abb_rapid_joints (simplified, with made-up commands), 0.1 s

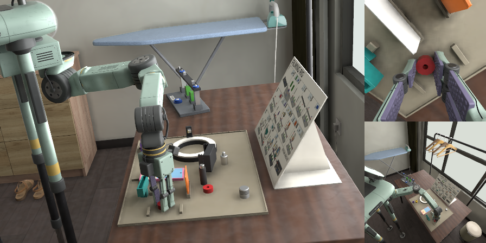R joints 48 99 98 73 79 85 -138, 296 -620 806, 0 -1 -100, 33 -94 1, 28. Torso joints 604. Base. Camera -131 -1684 1497, 41 83 -38, 87 -48 -11
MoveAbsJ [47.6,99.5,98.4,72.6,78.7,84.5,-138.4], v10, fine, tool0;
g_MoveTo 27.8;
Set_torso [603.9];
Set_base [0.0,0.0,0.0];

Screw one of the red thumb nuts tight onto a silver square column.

MoveAbsJ [47.6,99.8,98.1,72.6,78.5,84.9,-138.3], v20, fine, tool0;
g_MoveTo 19.0;
Set_base [0.0,-0.2,0.0];
